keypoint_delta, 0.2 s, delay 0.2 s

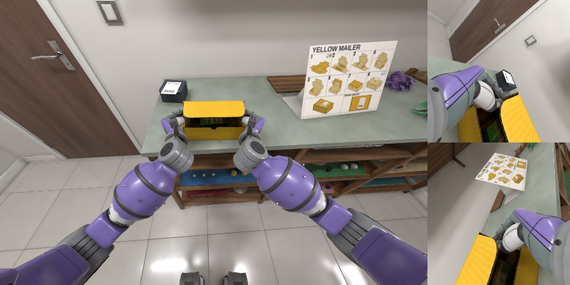R 107 340 432, -43 11 90, 89 22 40, 0, tips 13 39 124, 21 52 125, 4 57 126, -12 56 122. L -111 338 429, 42 11 90, 89 -22 -39, 1, tips 13 -38 124, 22 -50 125, 4 -57 126, -12 -57 122. Base. Head 0 50. Camera 1316, 0 77 64, 100 0 0

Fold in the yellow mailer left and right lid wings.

R503500501487500492494502497t499498500i500501500m499502500r500502500 L497502501505502497514500494t511481493i499506498m499505498r500506497 B500500500
